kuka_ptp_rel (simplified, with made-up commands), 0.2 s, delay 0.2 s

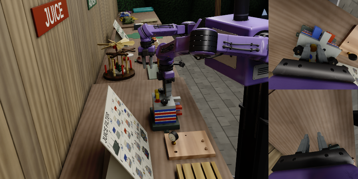R joints 127 106 57 126 -55 -122 5, 351 -435 1031, -1 0 -100, -86 51 0, 30. L joints 105 -2 71 96 80 82 -114, 363 -111 991, -1 0 -100, 6 100 0, 24. Torso joints 830. Base. Camera 817 1016 1548, -23 -89 -40, -96 28 -8

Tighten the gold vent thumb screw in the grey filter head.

L: PTP_REL {A1 -0.05, A2 0.04, A3 0.02, A4 0.00, A5 -0.02, A6 0.01, A7 -0.01}
L: GRIP(38.5)
